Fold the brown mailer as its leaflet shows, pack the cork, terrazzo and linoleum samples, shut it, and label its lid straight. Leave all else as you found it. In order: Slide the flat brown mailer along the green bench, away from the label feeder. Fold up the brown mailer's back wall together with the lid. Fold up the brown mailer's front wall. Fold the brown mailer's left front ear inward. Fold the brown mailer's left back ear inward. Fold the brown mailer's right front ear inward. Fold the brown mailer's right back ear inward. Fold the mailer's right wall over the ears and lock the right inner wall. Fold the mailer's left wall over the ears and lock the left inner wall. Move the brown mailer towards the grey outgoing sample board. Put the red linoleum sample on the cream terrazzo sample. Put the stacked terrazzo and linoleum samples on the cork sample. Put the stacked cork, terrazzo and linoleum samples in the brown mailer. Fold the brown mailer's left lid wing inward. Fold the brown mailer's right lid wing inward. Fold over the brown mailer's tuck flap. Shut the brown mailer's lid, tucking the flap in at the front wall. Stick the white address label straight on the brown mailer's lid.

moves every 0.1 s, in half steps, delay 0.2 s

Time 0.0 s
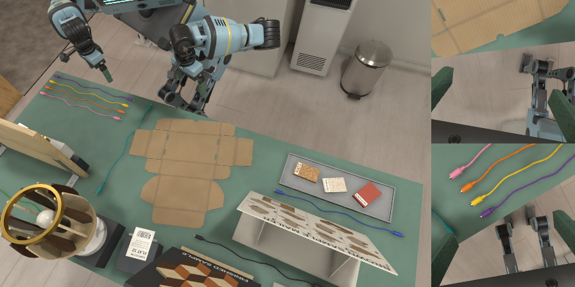C562 R373719450500600500426500567110e336683516 L466710423500600499426501567110e536679448

hold
R500496500 L500496500
R502486500e499502494 L500486500e502490498
R502472500e497498492 L502474502e502478498
R500462500e501488492 L502464500e502466500
R500454502500500502500e505480495 L500454500e500460502
R500450502e507474497 L500450500e499456504
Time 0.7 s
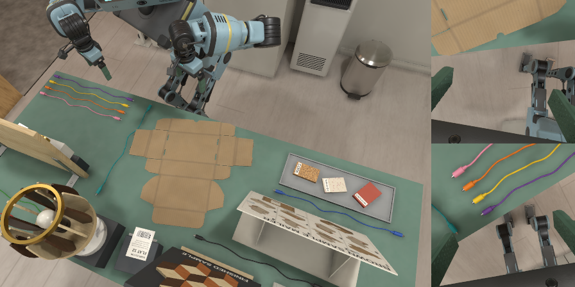C562 R373714450500600500426500567110e336683515 L467706423500600499426501567110e536676448

R500456500e506470499 L500456500e501458504
R500460500e504470499 L500460500498500502500e502460502
R500458498e506466499 L500456500e502458502
R500456500e506464501 L500456502500500500500e500456502
R500456500e506464501 L500458500e499454504
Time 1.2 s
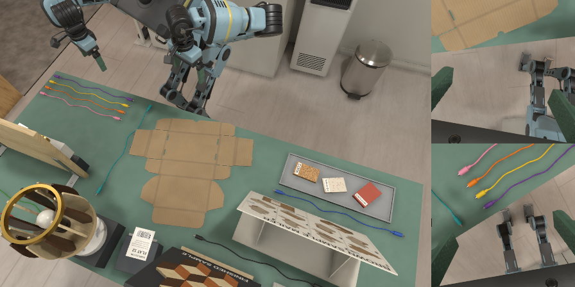C562 R373701451499600499426500567110e337676514 L467693423499600498426501567110e536665449

R500458500e506464501 L500458500e501456504
R500458500e506464503 L500458500e502456502
R500460500e506464503 L502460500e502456502
R500460500e506464503 L500460500e502456502
R500458500e508462503 L500458500e501454504
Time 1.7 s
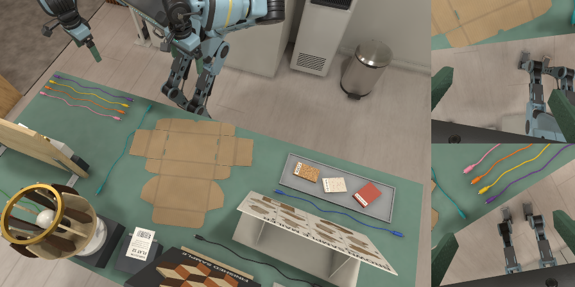C562 R373689451499600499426500567110e339666514 L467681423500600498426501567110e536653450

R500460500e508462503 L500460500e501454504
R500464500e508466503 L500464500e502456502
R500472500e505470505 L498470498e502456500
R498486498e503480505 L498482498e503464496
R498500498500500498500 L498496498502500498500
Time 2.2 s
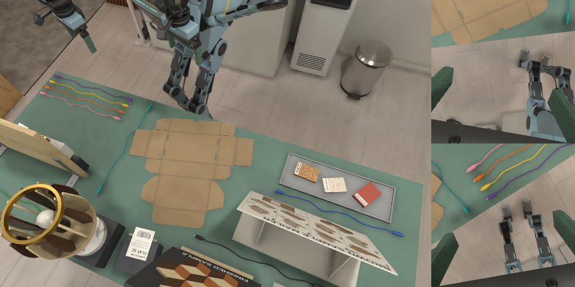C562 R373678451499600499426500567110e342655515 L467670423500600498426501567110e536640451

hold
R498502500
hold
hold
hold
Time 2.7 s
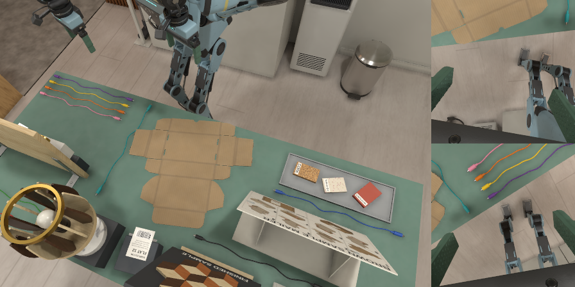C562 R373678450500600500426500567110e342654515 L466669423501600500426501567110e536635450

B499502501
B498505503
L502500500 B497509506
R504498499 B495513508
B494517510
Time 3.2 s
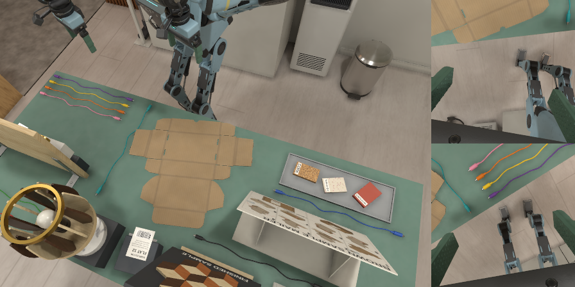C562 R374678450500600499426500567110e343653514 L468669422501600499426501567110e537635450

B493521512
B491523514
B490526515
B489529517
B488531519
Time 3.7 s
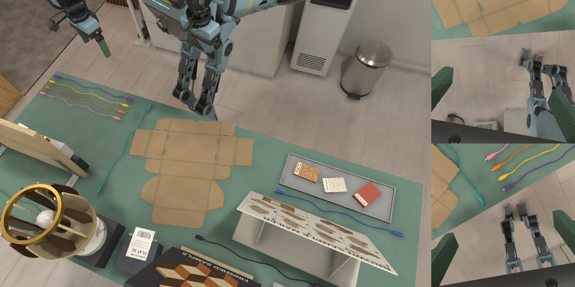C562 R390678442500600500423500564110e354653506 L484669419501600499423501564110e551635450

B487533520
B487534521
B487536521
B486537522
B485538523
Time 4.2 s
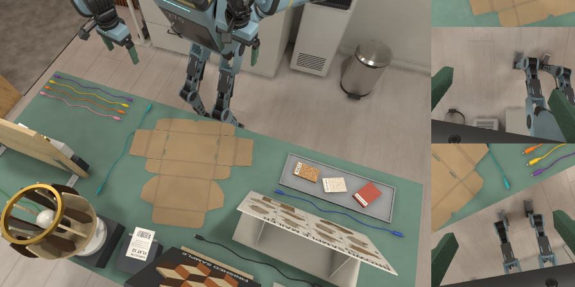C562 R415678432500600500418500558110e374653493 L512669416501600499418501558110e575635451

B485538523
B486537522
B486537522
B486536522
B487535521
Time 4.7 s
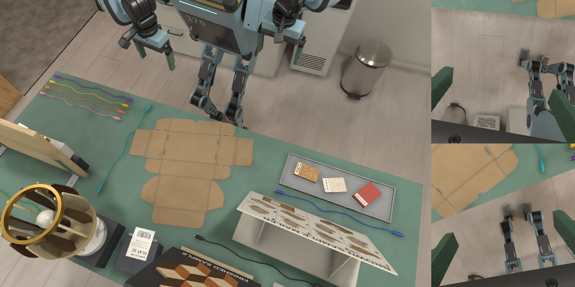C562 R446678422500600500414500550110e400653479 L544669415500600499414501550110e603635455

B488533520
B488531519
B489528517
B490526515
B491523514
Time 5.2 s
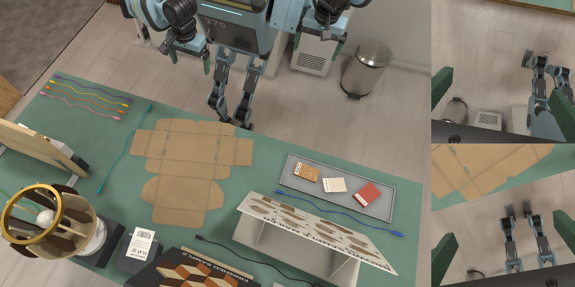C562 R474678415500600500410500544110e423653469 L571669416501600500410501544110e628635461

B493520512
B494516510
B495513507
B497509505
B498505503
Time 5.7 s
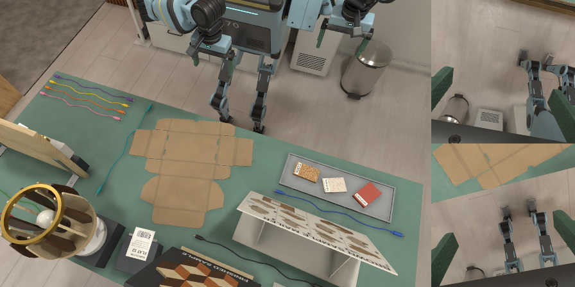C562 R491678413500600500408500539110e439653464 L589669417501600500408501539110e644635466

hold
hold
hold
hold
hold
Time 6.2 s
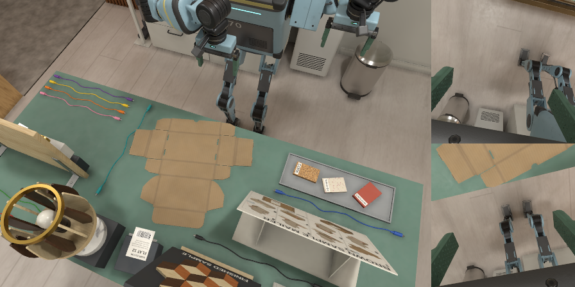C562 R493678412500600499408500539110e443653463 L591669418501600499408501539110e647635467

E496502
E478510
E448525
E413541
E386554
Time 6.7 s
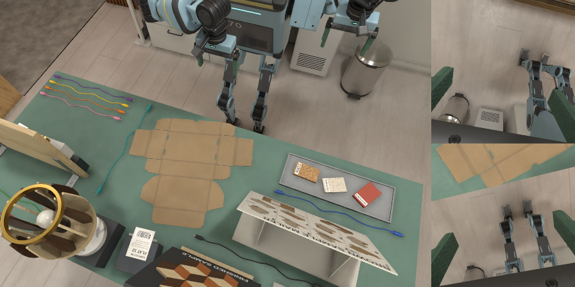C562 R494678412500600499408500539110e443653463 L591669418501600500408501539110e647635467

E372560
E374559
E391551
E423536
hold
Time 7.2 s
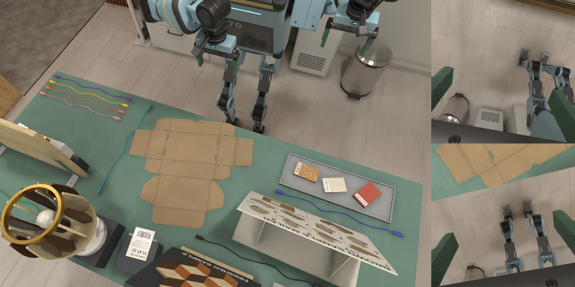C562 R494678412500600499408500539110e443653463 L591669418501600500408501539110e647635467

hold
hold
hold
hold
hold
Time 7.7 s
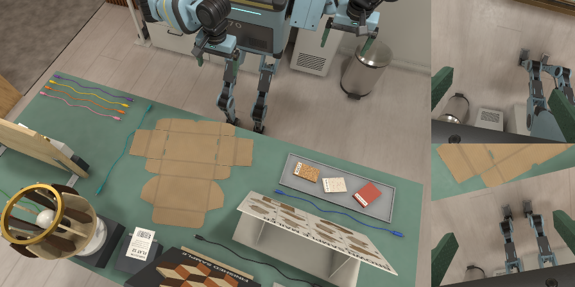C562 R494678412500600499408500539110e443653463 L591669418501600500408501539110e647635467

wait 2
R502502499501502497500
R508504499501504493500
R514506497502506488500
R518508497502508484500e492506501
R525510497504512477500e487508501
R531508496506516472500e487510499
R536508494509520468500e488516498
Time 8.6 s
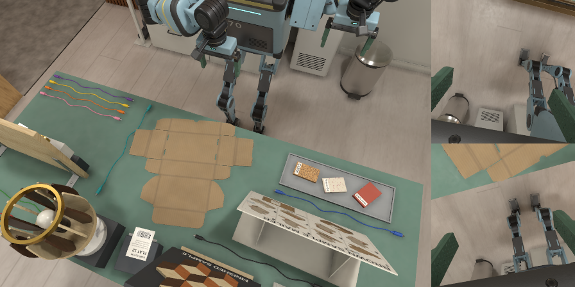C562 R496679412508600501410507543110e442655462 L591669418501600500408501539110e647635467

R540506493513524462500e485516500
R543502489515528457500e482520499
R544494487519532456500e484524498
R545486484524536452500e482526499
R546474480529540448500e479528502
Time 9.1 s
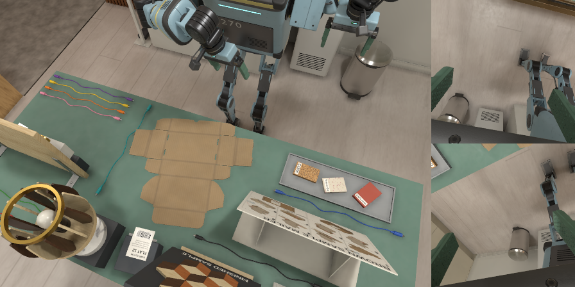C562 R507681410540591505427529562110e438659462 L591669418501600500408501539110e647635467

R538472472534544445500e478532500
R530460462539548441500e474532504
R518456454545550439500e475534501
R506450444552550436500e474538506
R489448434556550435500e473536509
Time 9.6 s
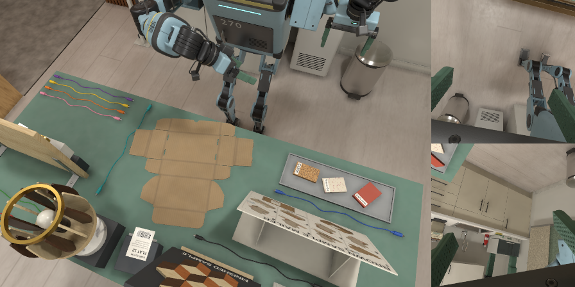C562 R518674403581559503474531592110e432666462 L591669418501600499408501539110e647635467

R467454418561552432500e473540509
R447462409567552430500e473542509
R426472400571552429500e474540510
R407490397574550427500e477542512
R389508396575550425500e475542514
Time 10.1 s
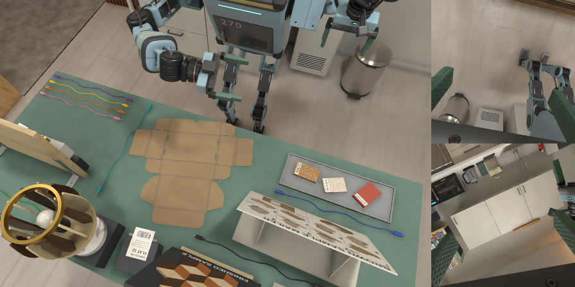C562 R512661383597505476525474593110e426677464 L591669418501600500408501539110e647635467

R375528402574548425500e476538516
R360550407573548424500e474536517
R351562419571550424500
R351578435568548428500
R350582454562548430500
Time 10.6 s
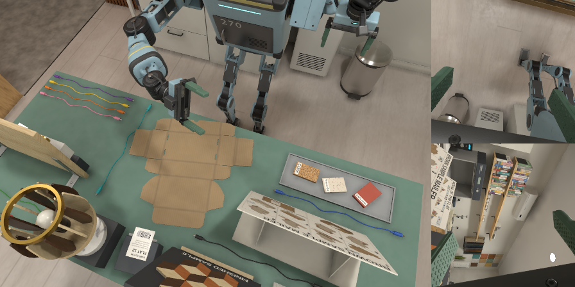C562 R481664356567479429510407537110e419687468 L591669418501600499408501539110e647635467

R355592472559548433500
R362596488556548437500
R373598506554546442500e478504520
R385602520553544444500e478504522
R401602533549544446500e480502519
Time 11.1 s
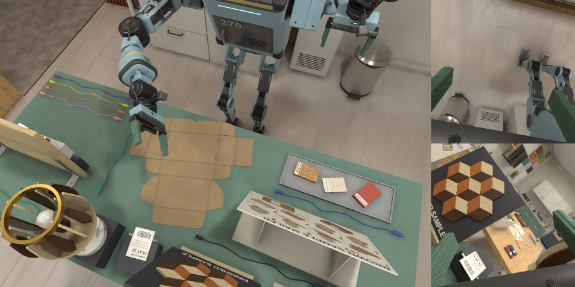C562 R440688344519503402451414487110e412690474 L591669418501600499408501539110e647635467

R414600543545542450500e480500519
R428594550542540455500e482500520
R439588557541538458500e485500517
R452580558538534461500e487500516
R463568558534530467500e488498513
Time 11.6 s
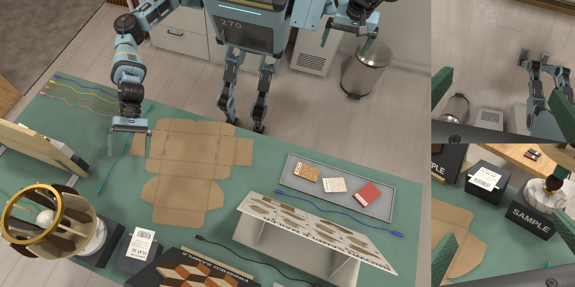C562 R414716354493545411411458486110e406691479 L591669418501600499408501539110e647635467

R471560557531526470500e488500513
R480550551526524474500e489500511
R485542545524520480500e492500507
R491532538519516484500e494500507
R493522531514512488500
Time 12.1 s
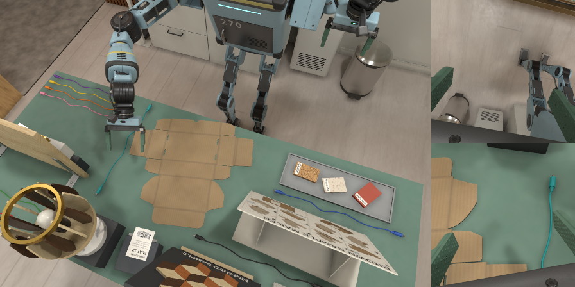C562 R404734369490573432401490504110e403692483 L591669418501600500408501539110e647635467

R496516521512508491500
R496510512507506495500
R500504504
hold
hold
